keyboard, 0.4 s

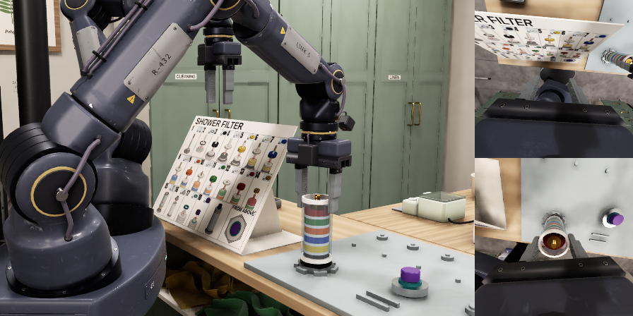R 148 227 956, 0 100 0, 76 0 -65, 56. L -41 41 1191, 0 100 0, 57 0 -82, 59. Base. Camera 365, 0 15 99, 100 0 0

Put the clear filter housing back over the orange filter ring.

R> d1 f3 z14
